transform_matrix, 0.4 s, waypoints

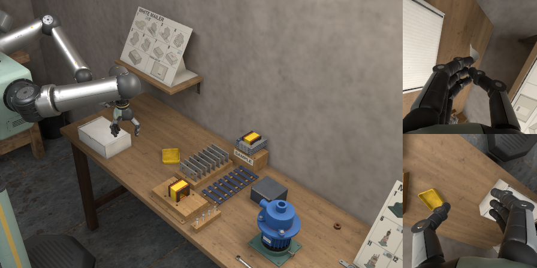R 483 -222 986, 5 2 -100, -54 84 -2, 77, tips 0 -48 145, 23 47 147, 0 47 147, -23 47 147. L 575 9 1021, 67 23 -71, 67 22 71, 0, tips 0 5 145, 23 -3 145, 0 -9 147, -23 -1 146. Base. Camera -492 -1600 2160, 60 55 -58, 69 -73 2
right matrix: -0.839 -0.541 0.055 0.483 -0.541 0.841 0.016 -0.222 -0.055 -0.016 -0.998 0.986; gripper: 0.077; thumb: 0.000 -0.048 0.145; index: 0.023 0.047 0.147; middle: 0.000 0.047 0.147; ring: -0.023 0.047 0.147
left matrix: -0.317 0.674 0.667 0.575 0.948 0.217 0.231 0.009 0.011 0.706 -0.708 1.021; gripper: 0.000; thumb: 0.000 0.005 0.145; index: 0.023 -0.003 0.145; middle: 0.000 -0.009 0.147; ring: -0.023 -0.001 0.146
base: 0.000 0.000 0.000

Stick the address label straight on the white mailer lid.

right matrix: -0.970 -0.243 0.025 0.518 -0.244 0.969 -0.048 -0.185 -0.012 -0.053 -0.999 0.952; gripper: 0.110; thumb: 0.000 -0.065 0.144; index: 0.023 0.062 0.146; middle: 0.000 0.063 0.146; ring: -0.023 0.063 0.146
left matrix: -0.142 0.733 0.665 0.537 0.990 0.097 0.105 -0.007 0.012 0.674 -0.739 1.001; thumb: 0.000 0.001 0.143; index: 0.023 -0.002 0.144; middle: 0.000 0.002 0.142
